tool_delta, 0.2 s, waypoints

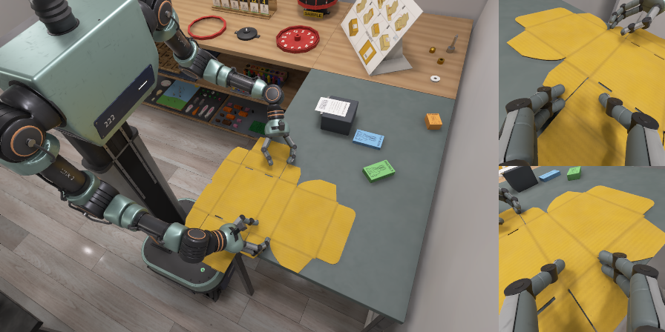R -73 916 406, 69 61 39, 41 12 -90, 52, tips 0 -34 145, 12 33 146, -12 37 147. L 7 917 681, 3 62 -78, -98 -12 -13, 50, tips 0 34 146, 12 -33 147, -12 -33 146. Base. Camera 1764, -9 81 58, 99 11 0

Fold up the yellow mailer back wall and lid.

R494494504502499502485t500500500i500500500m500484498 L499502502498500499497t500500500i500500500m500507500 B500499500
